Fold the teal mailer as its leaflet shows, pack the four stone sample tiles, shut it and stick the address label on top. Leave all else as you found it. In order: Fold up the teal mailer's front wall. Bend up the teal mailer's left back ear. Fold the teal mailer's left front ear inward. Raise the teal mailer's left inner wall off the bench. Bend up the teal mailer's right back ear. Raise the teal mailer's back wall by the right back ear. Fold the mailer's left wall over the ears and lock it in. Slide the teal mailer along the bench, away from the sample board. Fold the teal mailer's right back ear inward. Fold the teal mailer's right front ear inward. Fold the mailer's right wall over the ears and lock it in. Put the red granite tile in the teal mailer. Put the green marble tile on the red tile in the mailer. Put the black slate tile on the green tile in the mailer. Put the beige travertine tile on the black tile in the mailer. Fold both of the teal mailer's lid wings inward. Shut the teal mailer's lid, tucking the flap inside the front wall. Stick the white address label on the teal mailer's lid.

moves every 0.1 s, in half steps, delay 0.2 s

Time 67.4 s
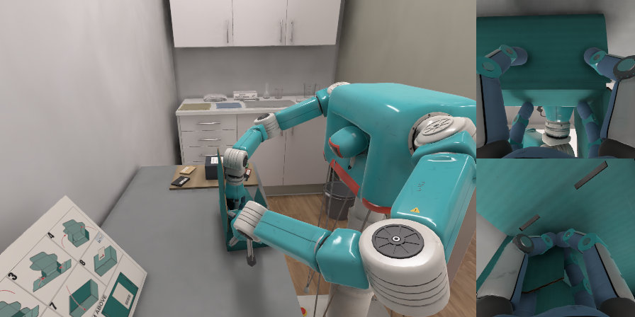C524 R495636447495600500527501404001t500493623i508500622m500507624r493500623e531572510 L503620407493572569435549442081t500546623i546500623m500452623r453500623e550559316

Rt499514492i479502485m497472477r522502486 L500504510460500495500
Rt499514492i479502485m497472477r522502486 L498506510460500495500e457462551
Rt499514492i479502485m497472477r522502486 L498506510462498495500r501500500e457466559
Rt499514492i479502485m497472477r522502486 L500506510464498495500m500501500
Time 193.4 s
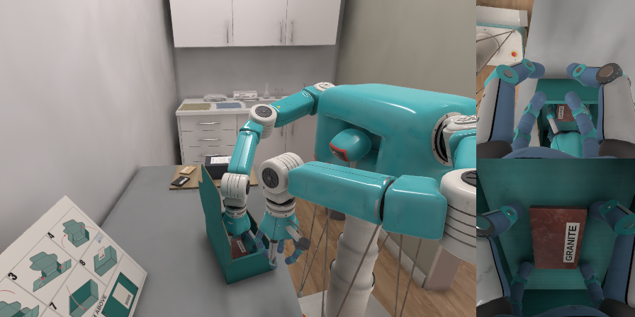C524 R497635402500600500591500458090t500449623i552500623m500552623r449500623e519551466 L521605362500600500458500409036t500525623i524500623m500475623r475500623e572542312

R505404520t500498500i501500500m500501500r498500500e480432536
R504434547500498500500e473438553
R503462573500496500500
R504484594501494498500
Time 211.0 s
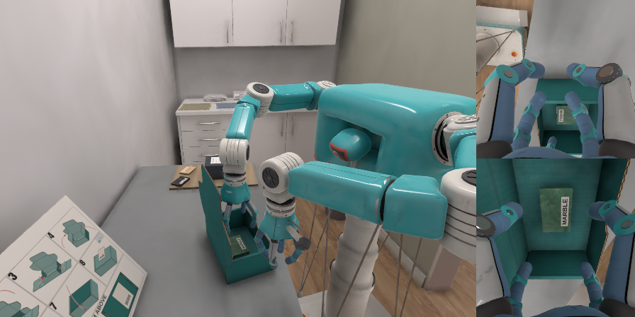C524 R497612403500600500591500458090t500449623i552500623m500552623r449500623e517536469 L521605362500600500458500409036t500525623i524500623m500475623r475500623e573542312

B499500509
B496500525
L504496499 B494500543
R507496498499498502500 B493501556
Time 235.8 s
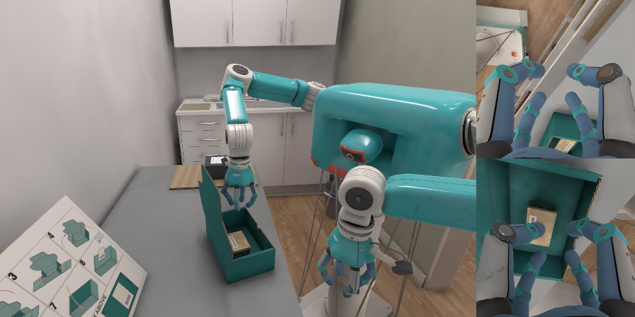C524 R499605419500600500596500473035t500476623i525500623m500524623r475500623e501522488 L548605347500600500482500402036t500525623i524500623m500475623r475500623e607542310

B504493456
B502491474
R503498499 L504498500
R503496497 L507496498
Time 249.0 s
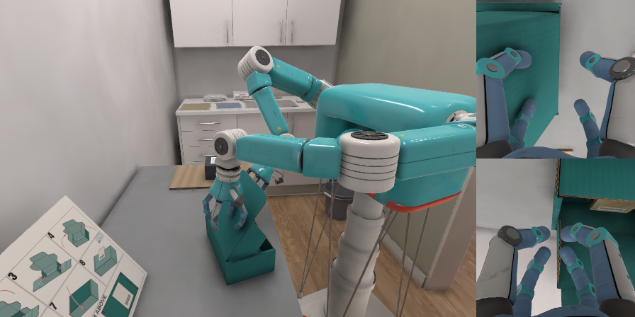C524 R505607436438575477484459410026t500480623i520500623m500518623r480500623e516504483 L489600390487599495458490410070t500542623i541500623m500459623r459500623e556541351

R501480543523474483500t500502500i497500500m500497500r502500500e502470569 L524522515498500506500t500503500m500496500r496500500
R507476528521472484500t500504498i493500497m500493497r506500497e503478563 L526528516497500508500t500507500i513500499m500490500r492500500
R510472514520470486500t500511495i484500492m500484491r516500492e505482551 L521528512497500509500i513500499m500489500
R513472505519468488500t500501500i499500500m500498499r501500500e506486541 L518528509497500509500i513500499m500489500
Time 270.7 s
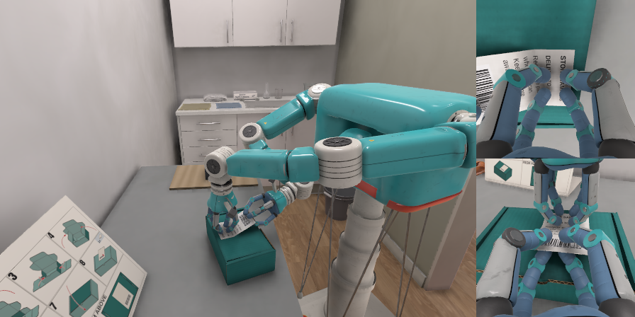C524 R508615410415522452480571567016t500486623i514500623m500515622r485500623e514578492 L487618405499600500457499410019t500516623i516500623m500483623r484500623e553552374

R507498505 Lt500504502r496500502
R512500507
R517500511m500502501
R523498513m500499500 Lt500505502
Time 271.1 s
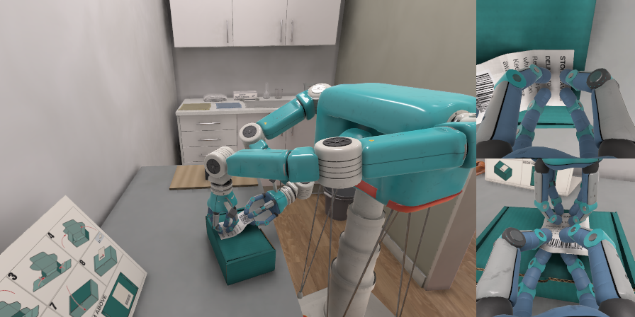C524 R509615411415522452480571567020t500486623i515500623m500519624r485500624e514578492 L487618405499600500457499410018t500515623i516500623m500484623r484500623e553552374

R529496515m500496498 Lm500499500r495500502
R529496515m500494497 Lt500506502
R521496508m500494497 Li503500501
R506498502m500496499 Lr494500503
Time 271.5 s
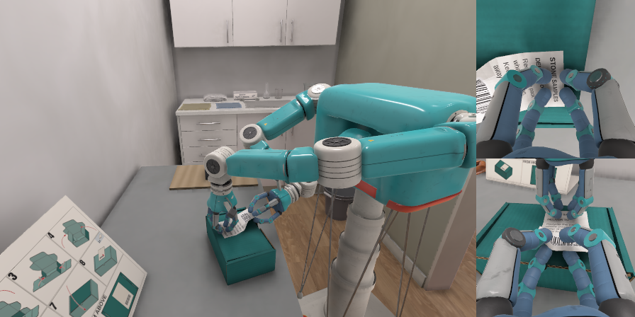C524 R514614413415522452480571567019t500486623i515500623m500518624r485500623e515580492 L487618405499600500457499410018t500515623i515500623m500484623r485500622e553552374

Rm500498500 Lt500506503
Li504500501m500498501r493500503
hold
Lt500507503
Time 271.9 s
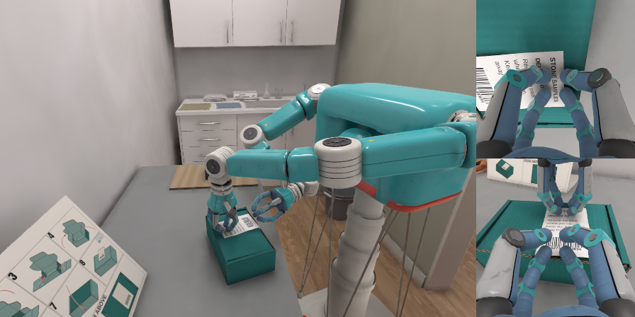C524 R515614414415522452480571567016t500486623i515500623m500515623r485500623e515580492 L487618405499600500457499410018t500516623i515500623m500484623r485500622e553552374

R499500497 Li504500502
R497500497 Lm500498502r492500504
Lt500508503
hold
L503518497r491500504
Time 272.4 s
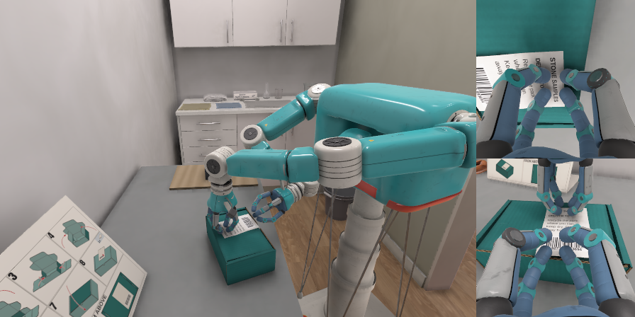C524 R514614413415522452480571567016t500486623i515500623m500515623r485500623e515580492 L487618405499600500457499410018t500516623i516500623m500484623r485500623e553552374

hold
R495492519t500491500i509500500m500508500r492500500 L505516498
R486480557t500488500i512500500m500512500r488500500 L508512501m500497501r490500503
R480472584 L517512506
R479470590 L529510513r490500503
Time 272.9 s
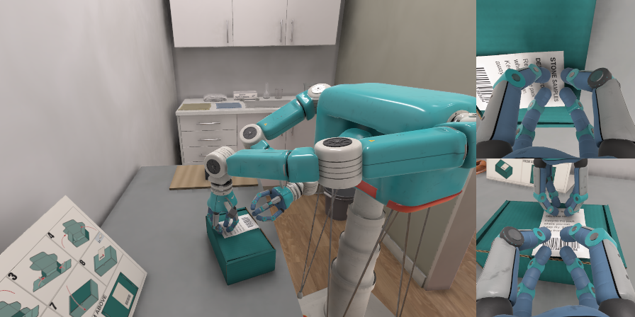C524 R513613419415522452481571567028t500479623i520500623m500520623r480500623e513578497 L488618405499600500457500410020t500517623i517500623m500484623r484500623e553552373

R480470590 L539512514m500499500
R480468589 L543512516t500501501i499500499m500501499r495500502
R481470591e495448590 L542512518t500498500i498500499
R481470591e500442592 L544512518t500496499i497500499r498500501
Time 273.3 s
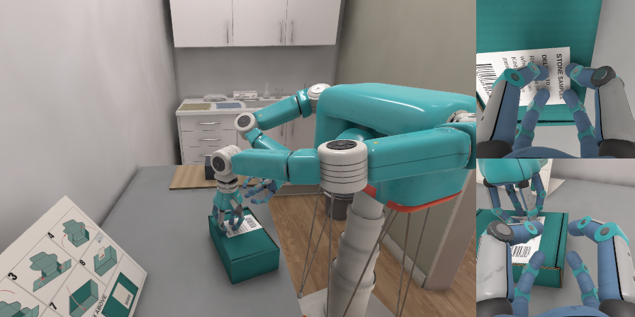C524 R508606438415523452481571567040t500474623i526500623m500527623r473500624e510569516 L493617408498600499457498410029t500524625i519500624m500482624r479500625e553551367

R485474569 L545514517t500494499m500501500r499500501
R494486534 L544512518502498494500t500493498r500500501
L544512518t500491498r501500500
L544514518t500490497r502500500
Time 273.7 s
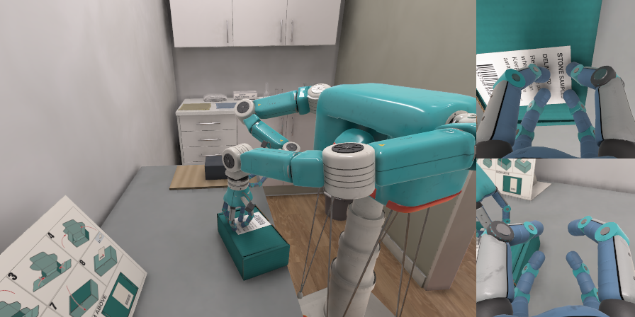C524 R505602453415523452481572567040t500474623i526500623m500527623r473500624e510560531 L501617411498600499458498409028t500524626i517500623m500483623r478500625e554551362

L540494508501500496500t500499497i509500500m500491500r494500499
L528458493503500497500t500501496i510500500m500490500r491500498
L519438466504500501500t500505498r493500499
L523450436505500504500t500505500r498500499
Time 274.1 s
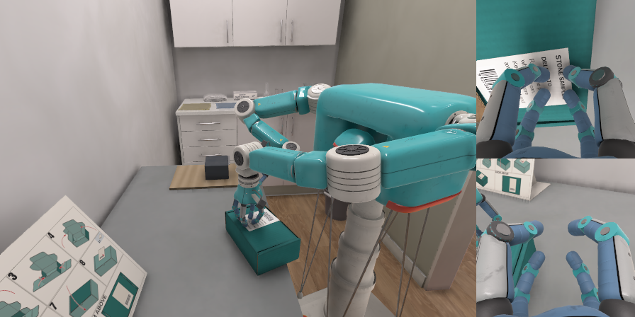C524 R505602453415523452481571567040t500474623i526500623m500527623r473500624e510560531 L507614412499600500458500409030t500521623i522500623m500478623r475500624e554549357

L528468419505500504500
L530476413505500504500t500502501
L531476416505500504500
L531474416505500504500
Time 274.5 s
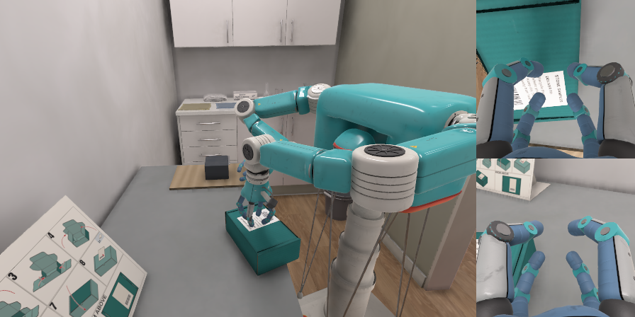C524 R505602453415523452481571567040t500474623i526500623m500527623r473500624e510560531 L512606396496600504458501409039t500526623i526500623m500474623r473500623e561544338

L529476415506500507500
L529476415506500507500
L531476416505500504500
L531476416505500504500
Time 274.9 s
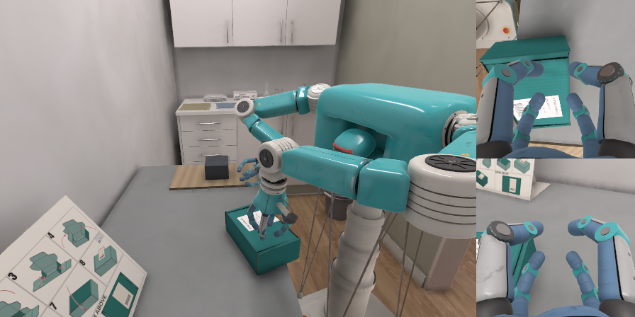C524 R505602453415523452481571567040t500474623i526500623m500527623r473500624e510560531 L518601378491599508458504410040t500527623i526500623m500473623r473500623e574542321

L524482434503500503500
L512490468501502503500
hold
hold
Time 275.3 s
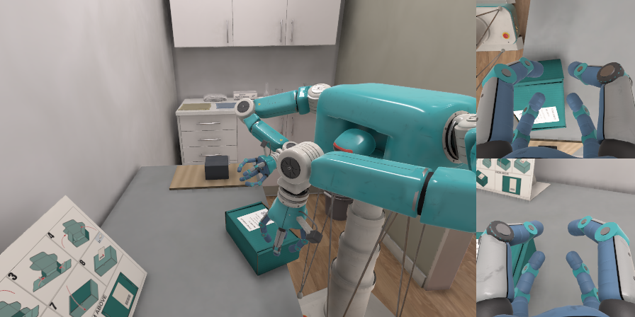C524 R505602452415522452481571567040t500474623i526500623m500527623r473500624e510560531 L523598364489599511457505410040t500527623i526500623m500473623r473500623e585540311

hold
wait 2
R504496501
R504496501
hold
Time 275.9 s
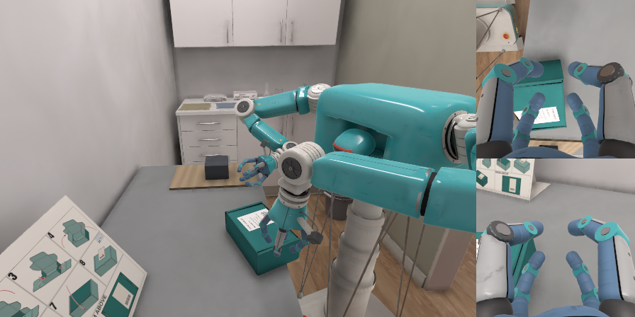C524 R505602453415523452481571567040t500474623i526500623m500527623r473500624e510560531 L523598364489599511457505410040t500527623i526500623m500473623r473500623e585540312

hold
L494510547497496497500t500495500i495500500m500505500r508500500e464500527
L485522593496494494500r511500500
L480526612494494493500t500495500i495500500m500505500r505500500
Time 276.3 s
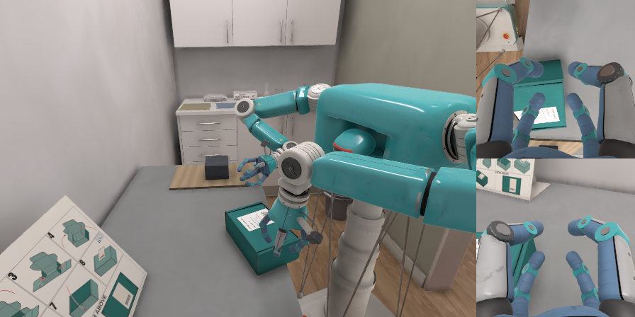C524 R506602453415522452481571567040t500474623i526500623m500527623r473500624e510560531 L522599368490599510458505409038t500526623i526500623m500474623r474500623e582540314

L481526608494494493500t500495500i494500500m500506500r506500500
L484526607494494493500t500495500i495500500m500506500r503500500
L483526609494494493500t500494497i491500496m500509496r510500496
L481526608494494493500t500498500i497500500m500503500r501500500
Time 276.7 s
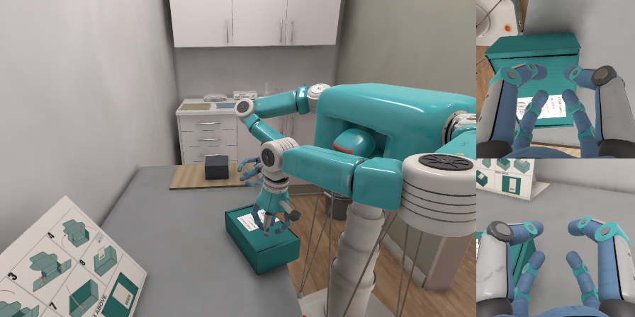C524 R506602453415523452481571567040t500474623i526500623m500527623r473500624e510560531 L518605391495600505462503408025t500519623i519500623m500481624r482500623e566543331

L484526603496494494500t500494497i491500496m500508496r509500496
L489528583496496494500t500491496i487500493m500513493r513500493
L492526561497498497500t500501501i502500501m500498501r497500501
L495526537498498499500
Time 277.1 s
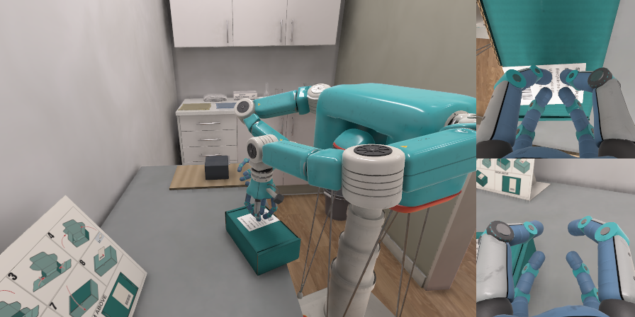C524 R506602453415523452481571567040t500474623i526500623m500527623r473500624e510560531 L515612413500600501466500406009t500512620i510500620m500490620r491500620e556548352

L497526514
L499528504
L497524501
L487514500500502500500
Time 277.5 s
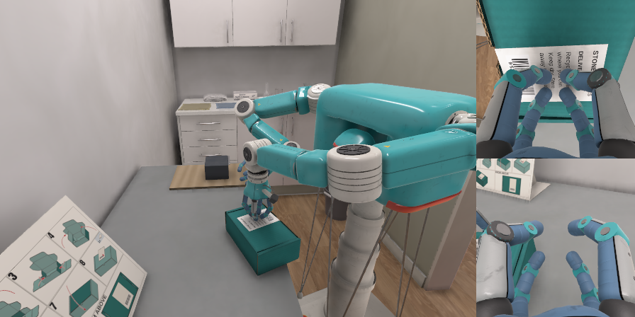C524 R506602453415523452481571567040t500474623i526500623m500527623r473500624e510560531 L514618417500600500467500406019t500516623i516500623m500484623r484500623e554551358

L474512495500504500500
L464512493502504501500t500503502r497500502
L461512490502504501500m500498501
L462512488500504500500t500505502
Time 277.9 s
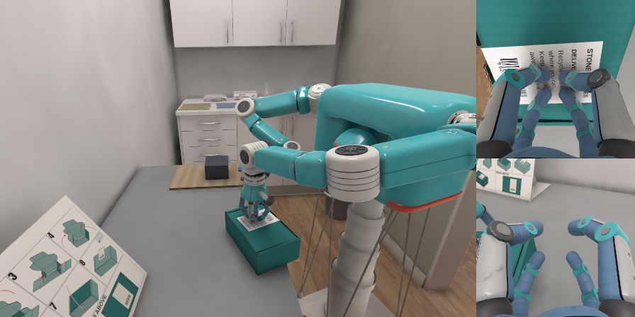C524 R506602453415522452481571567040t500474623i526500623m500527623r473500624e510560531 L510618417500600500465500406016t500514622i517500622m500485622r486500622e554552361

L462512488t500506503r495500503
L462514488500504500500t500507503i501500501r494500503
L462514488r493500503
L462514486499504502500t500508504i501500502m500498502
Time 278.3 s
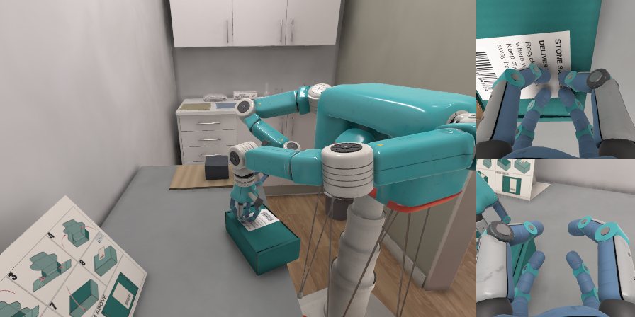C524 R506602453415522452481571567040t500474623i526500623m500527623r473500624e510560531 L502618416500600500462500407016t500514622i516500622m500484622r487500622e553552366

L464512487r492500503
L479496492500502500500t500508503m500498502r492500503
L502482501t500502500
L521478508t500497498r501500499
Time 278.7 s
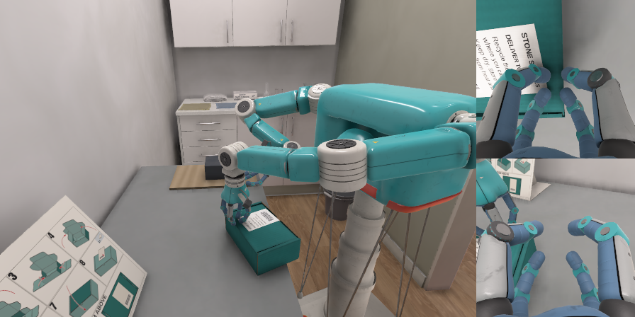C524 R506602453415522452481571567040t500474623i526500623m500527623r473500624e510560531 L496617415500600500460500408024t500521625i517500624m500483624r480500624e553552370

L533482514t500496498i499500499m500501499r504500498
L537490516t500497499
L532496516
L520498509t500499500
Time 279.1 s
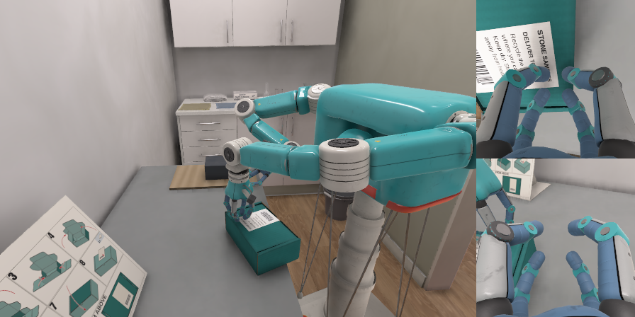C524 R506602453415522452481571567040t500474623i526500623m500527623r473500624e510560531 L502615417500600500460500408022t500518623i517500624m500483624r482500623e553550366

Lr501500500
hold
hold
L545492506495496507500
L588488509493492514500
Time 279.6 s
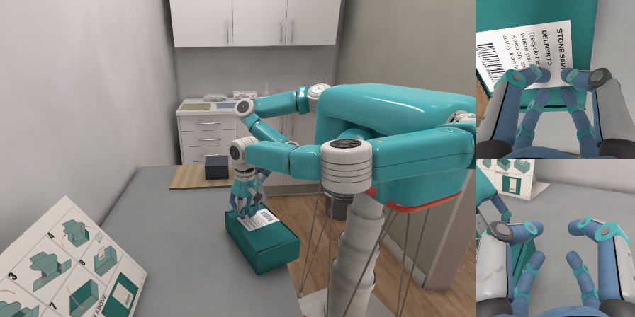C524 R506602453415522452481571567040t500474623i526500623m500527623r473500624e510560531 L504615418500600500460500408021t500517623i516500623m500483623r483500623e553550365

L609486510494492517500
L613490512495492513500
L610500513495494509500
L606512513
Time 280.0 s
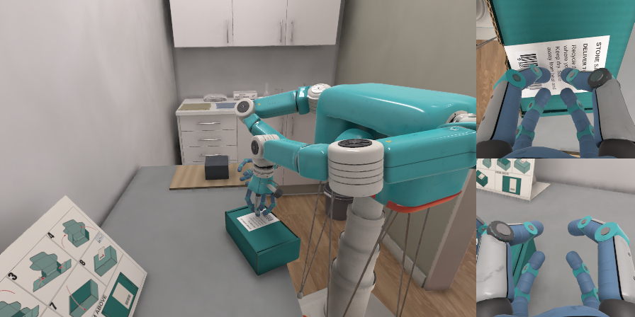C524 R506602453415522452481571567040t500474623i526500623m500527623r473500624e510560531 L522613420490599496465493407021t500517623i516500623m500483623r483500623e555546355

L581532511
L551552506500500500500
L523566502
L504570500
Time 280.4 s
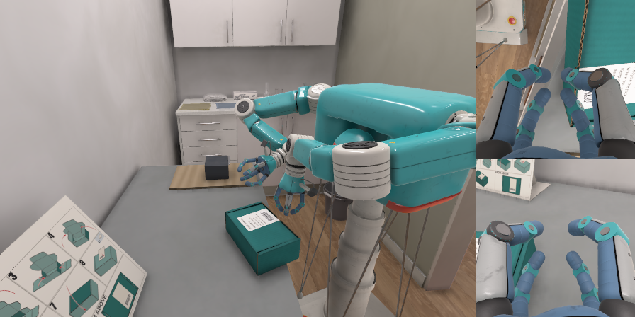C524 R506602453415522452481571567040t500474623i526500623m500527623r473500624e510560531 L541618422487599494467490406021t500517623i516500623m500483623r483500623e555550354

L491558495
L483536489500502500500
L476516485500504500500
L471504481500504500500
